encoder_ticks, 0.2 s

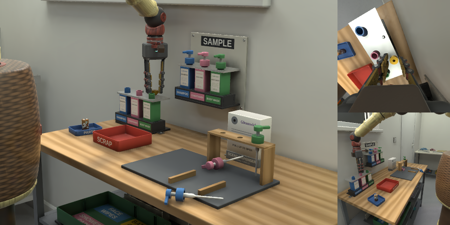R joints -28 66 11 45 0 57 -55, 743 387 157, 0 0 -100, 99 -11 0, 35. Torso joints 420. Base. Camera -69 -1326 517, 44 87 -23, 89 -45 1
1725,2801,2176,2563,2050,2696,1420,35,420,0,0,2048

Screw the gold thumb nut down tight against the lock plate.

1724,2798,2178,2565,2046,2691,1321,16,420,0,0,2048
